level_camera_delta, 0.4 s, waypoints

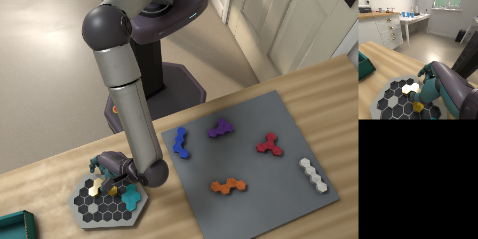R -231 993 257, -47 83 -30, -55 -1 83, 32, tips 15 16 125, 15 81 125, 6 44 73, -10 40 65, -22 40 58. Base. Camera 1049, 0 91 41, 100 0 0

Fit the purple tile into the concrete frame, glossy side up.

R630446570501446498536t500476499i500522499m500500501r500500500l500499502 B500500500
